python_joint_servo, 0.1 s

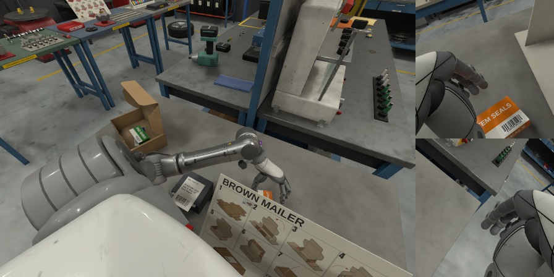R joints 86 95 -98 136 59 -40 53, 550 -319 305, 0 0 -100, 93 38 0, 79, tips 11 3 134, 25 98 135, 6 99 135, -11 100 131. L joints 13 34 -24 117 67 -75 -14, 483 144 54, -23 -19 -95, -48 87 -6, 86, tips 10 0 134, 25 -103 137, 6 -102 136, -11 -103 131. Torso joints 802. Base. Head 48 47. Camera 108 58 700, 46 51 -73, 74 -67 0
right.servo_j([1.492, 1.660, -1.708, 2.366, 1.025, -0.693, 0.926])
right.gripper.move(0.079)
right.move_thumb(0.011, 0.003, 0.134)
right.move_index(0.025, 0.098, 0.135)
right.move_middle(0.006, 0.099, 0.135)
right.move_ring(-0.011, 0.100, 0.131)
left.servo_j([0.226, 0.597, -0.425, 2.035, 1.163, -1.312, -0.253])
left.gripper.move(0.086)
left.move_thumb(0.010, 0.000, 0.134)
left.move_index(0.025, -0.103, 0.137)
left.move_middle(0.006, -0.102, 0.136)
left.move_ring(-0.011, -0.103, 0.131)
torso.move(0.802)
base.move(0.000, 0.000, 0.000)
head.move(0.836, 0.819)

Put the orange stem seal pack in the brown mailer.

right.move_ring(-0.011, 0.099, 0.131)
left.servo_j([0.209, 0.581, -0.447, 1.981, 1.143, -1.271, -0.307])
left.gripper.move(0.071)
left.move_thumb(0.012, -0.010, 0.134)
left.move_index(0.025, -0.097, 0.136)
left.move_middle(0.006, -0.091, 0.136)
left.move_ring(-0.011, -0.092, 0.131)
head.move(0.833, 0.819)
